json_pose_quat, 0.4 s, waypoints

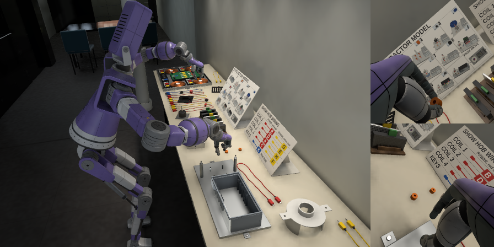R 525 -258 86, 0 1 -100, 83 56 1, 19, tips 15 23 124, 15 70 125, 7 43 74, -10 40 66. L 540 323 272, 0 0 -100, -99 15 0, 4, tips 16 -33 124, 17 -59 126, 6 -45 63, -10 -43 56. Base. Camera 198 -1318 883, 12 86 -49, 98 -17 -6
{"right": {"position": [0.525, -0.258, 0.086], "rotation": [0.002, -0.469, -0.883, -0.006], "gripper": 0.019, "thumb": [0.015, 0.023, 0.124], "index": [0.015, 0.070, 0.125], "middle": [0.007, 0.043, 0.074], "ring": [-0.010, 0.040, 0.066]}, "left": {"position": [0.540, 0.323, 0.272], "rotation": [0.001, 0.654, -0.757, -0.002], "gripper": 0.004, "thumb": [0.016, -0.033, 0.124], "index": [0.017, -0.059, 0.126], "middle": [0.006, -0.045, 0.063], "ring": [-0.010, -0.043, 0.056]}, "base": [0.000, 0.000, 0.000]}

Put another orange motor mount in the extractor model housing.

{"right": {"position": [0.566, -0.193, 0.076], "rotation": [-0.001, -0.469, -0.883, -0.004], "thumb": [0.016, 0.022, 0.125], "index": [0.015, 0.071, 0.125], "middle": [0.007, 0.043, 0.075], "ring": [-0.010, 0.040, 0.065]}, "left": {"rotation": [0.001, 0.654, -0.757, -0.001], "gripper": 0.000, "thumb": [0.019, -0.050, 0.118], "index": [0.019, -0.042, 0.120]}}
